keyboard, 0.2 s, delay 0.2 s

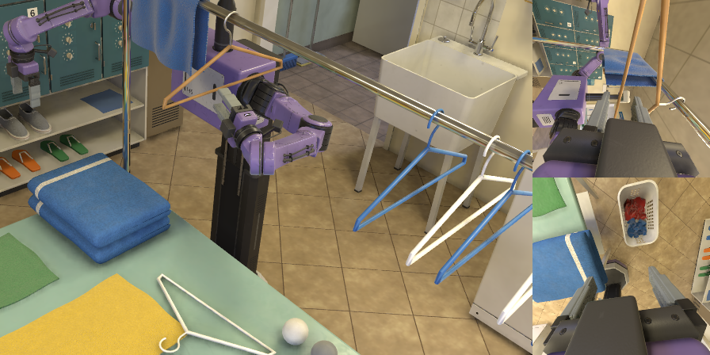R -620 1014 1845, 0 100 0, -71 0 70, 94. L -20 788 1516, -52 -26 81, 17 -97 -20, 40. Camera 1335, 6 55 83, 99 -11 0

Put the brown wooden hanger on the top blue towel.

L> a6 r3 w9
